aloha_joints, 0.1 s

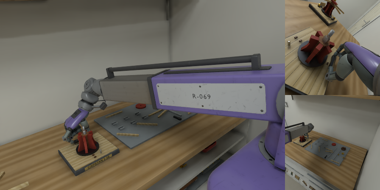R joints -11 80 227 39 -78 -91, 714 245 29, 0 1 -100, -6 100 1, 19, tips 15 20 105, 16 76 105, 6 32 73, -8 29 66, -17 31 58. Torso joints 698. Base. Camera -28 439 498, 75 -54 -37, -61 -79 -7
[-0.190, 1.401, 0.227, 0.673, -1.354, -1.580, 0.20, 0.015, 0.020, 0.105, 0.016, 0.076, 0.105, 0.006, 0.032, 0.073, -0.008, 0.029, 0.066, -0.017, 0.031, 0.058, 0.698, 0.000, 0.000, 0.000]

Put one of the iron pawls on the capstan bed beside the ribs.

[-0.190, 1.394, 0.228, 0.673, -1.348, -1.585, 0.04, 0.015, 0.024, 0.104, 0.017, 0.072, 0.104, 0.006, 0.032, 0.074, -0.008, 0.029, 0.064, -0.017, 0.031, 0.060, 0.698, 0.000, 0.000, 0.000]
